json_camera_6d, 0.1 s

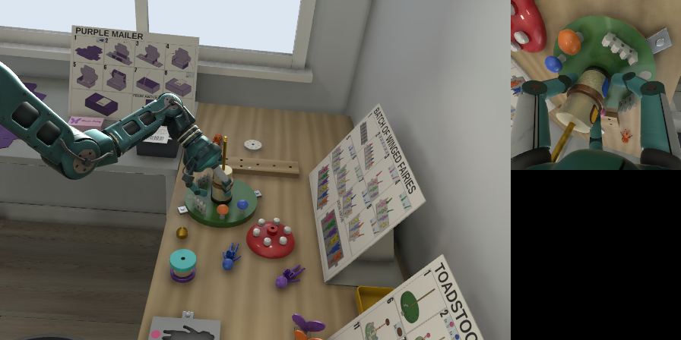R -102 43 1175, 27 72 64, -68 -32 66, 60, tips 0 -40 153, 31 18 152, -33 19 153. Base. Camera 785, 10 -81 -58
{"arm": {"position": [-0.102, 0.043, 1.175], "rotation": [-0.676, 0.614, -0.407, -0.684, -0.318, 0.657], "gripper": 0.060, "thumb": [0.000, -0.040, 0.153], "index": [0.031, 0.018, 0.152], "middle": [-0.033, 0.019, 0.153]}, "base": [0.000, 0.000, 0.000]}

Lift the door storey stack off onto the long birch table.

{"arm": {"position": [-0.102, 0.044, 1.175], "rotation": [-0.676, 0.614, -0.407, -0.684, -0.318, 0.657], "gripper": 0.058, "thumb": [0.000, -0.040, 0.153], "index": [0.027, 0.016, 0.152], "middle": [-0.034, 0.019, 0.153]}, "base": [0.000, 0.000, 0.000]}
